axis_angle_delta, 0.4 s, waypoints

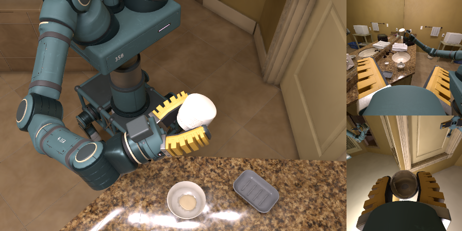R 653 -298 442, 43 83 36, -89 46 -1, 49. L 540 196 470, 18 -98 -7, -98 -18 -11, 87. Camera 834 -550 890, -39 42 -82, 72 70 2

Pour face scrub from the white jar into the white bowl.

right position: 0.1 -0.2 -23.1; rotation: 0.88 0.35 -0.31 0.9; gripper: 4.0
left position: 0.0 0.0 0.0; gripper: 8.7
